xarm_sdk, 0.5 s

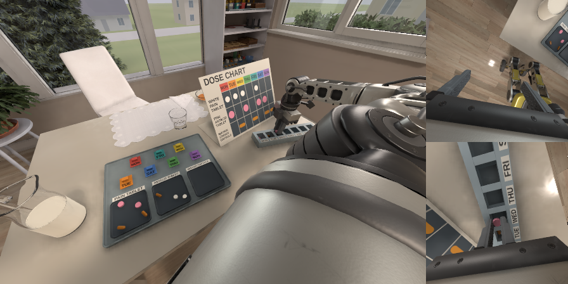R 203 -634 800, 0 0 -100, -83 56 0, 16. L 221 337 1107, 0 0 -100, 0 -100 0, 110. Base. Head -48 46. Camera 94 -60 1233, 47 -52 -72, -74 -67 0
right.set_servo_cartesian([202.8, -634.4, 799.8, -180.0, 0.2, -124.4])
right.set_gripper_position(126)
left.set_servo_cartesian([221.4, 337.2, 1107.4, 180.0, -0.1, 0.0])
left.set_gripper_position(850)
base.move(0.0, 0.0, 0.0)
head.move(-48.1, 45.8)

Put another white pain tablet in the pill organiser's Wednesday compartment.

right.set_servo_cartesian([202.6, -634.4, 799.9, -180.0, 0.2, -124.4])
right.set_gripper_position(242)
base.move(0.1, -0.1, 0.0)
